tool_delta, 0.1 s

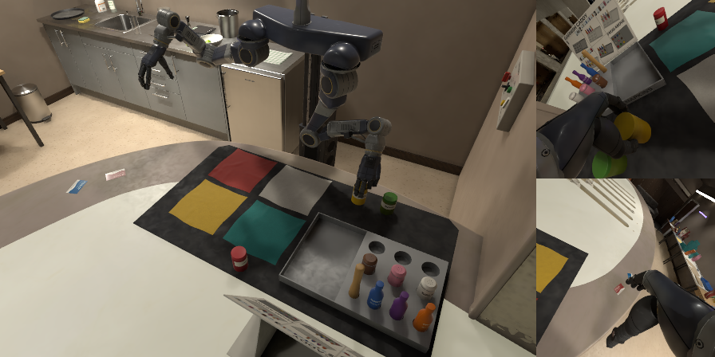R -467 600 1272, 0 100 0, -69 0 -72, 96, tips 15 -12 123, 21 106 124, 4 106 125, -13 107 122, -28 104 102. L 310 882 901, 0 100 0, 37 0 93, 45, tips 15 -15 124, 24 -75 125, 6 -76 125, -10 -41 57, -22 -42 51. Base. Camera 989, -3 67 74, 100 4 0

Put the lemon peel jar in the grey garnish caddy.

R500500500 L490482473500500500485t503479496i498512497m500510497r500500500l501501500 B500500500
